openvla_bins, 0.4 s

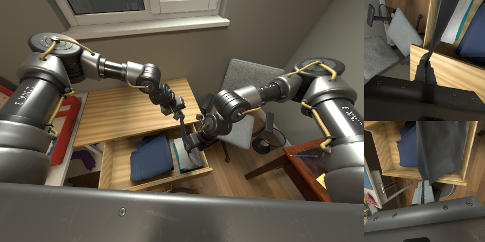R 35 125 564, -40 54 74, 83 -12 54, 4. L -8 -41 668, 36 31 88, -90 35 25, 3. Base. Head 3 54. Camera 890, 0 -58 -81

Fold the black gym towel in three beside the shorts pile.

121 141 145 128 133 130 0 116 141 143 131 130 128 0 128 128 128 128 128
